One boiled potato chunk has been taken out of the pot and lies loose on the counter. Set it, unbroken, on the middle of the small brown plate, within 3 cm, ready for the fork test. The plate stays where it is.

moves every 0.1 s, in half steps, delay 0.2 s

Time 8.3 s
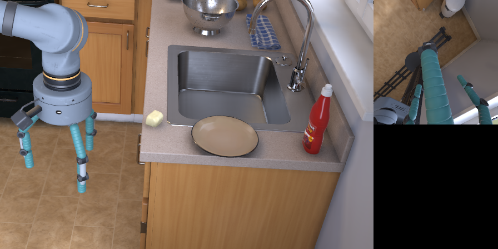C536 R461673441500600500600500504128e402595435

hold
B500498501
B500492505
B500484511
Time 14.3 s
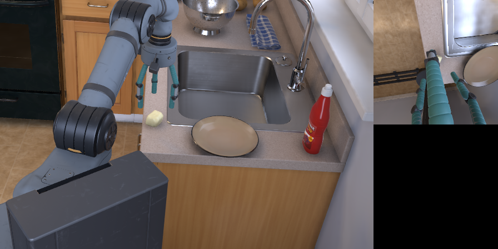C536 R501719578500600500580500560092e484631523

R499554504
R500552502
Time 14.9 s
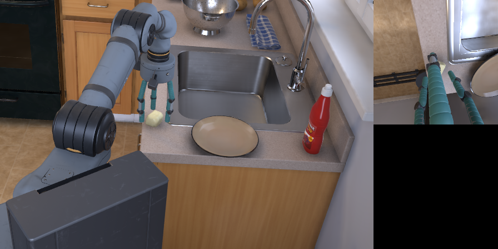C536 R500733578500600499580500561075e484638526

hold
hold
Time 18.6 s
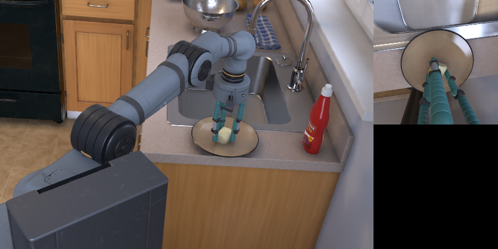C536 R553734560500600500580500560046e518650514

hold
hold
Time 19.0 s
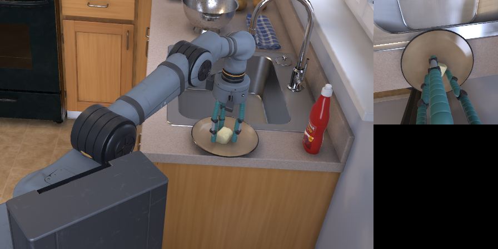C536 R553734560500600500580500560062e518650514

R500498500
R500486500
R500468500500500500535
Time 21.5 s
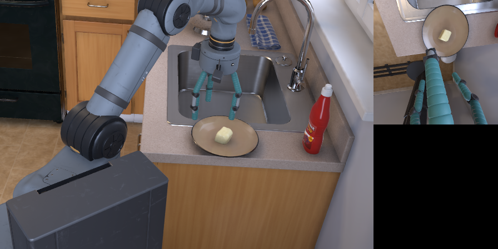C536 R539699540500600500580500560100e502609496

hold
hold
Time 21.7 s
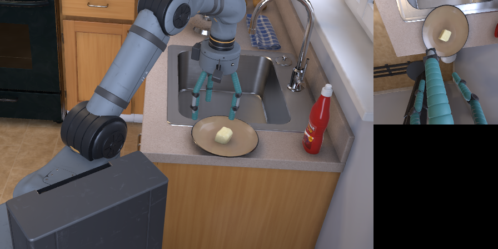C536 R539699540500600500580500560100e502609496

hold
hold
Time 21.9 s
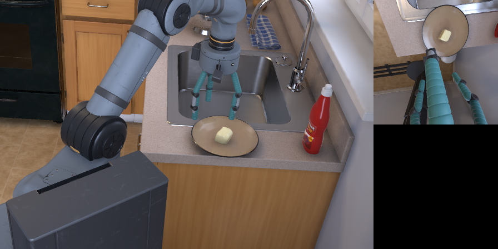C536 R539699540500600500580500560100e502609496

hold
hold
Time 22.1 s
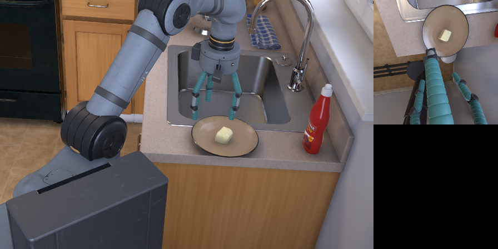C536 R539699540500600500580500560100e502609496

done
